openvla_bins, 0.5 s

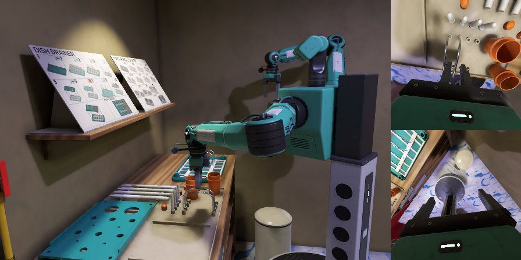R 447 -208 1620, 4 98 19, 75 -16 64, 110. L 13 216 1109, 3 98 19, 19 -19 96, 22. Base. Camera 546, -4 -98 -19

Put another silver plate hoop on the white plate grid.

128 128 128 128 128 128 255 129 128 129 128 128 128 51 128 128 128
